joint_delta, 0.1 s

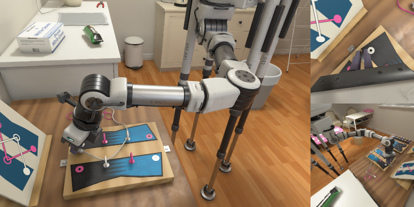R joints -47 82 86 89 88 74 27, 834 -56 39, 15 -35 -92, -93 -38 -1, 10. Torso joints 591. Base. Camera 1027 369 505, -64 -50 -58, -65 76 6

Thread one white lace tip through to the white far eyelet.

R500500500499499501502491 B500500500
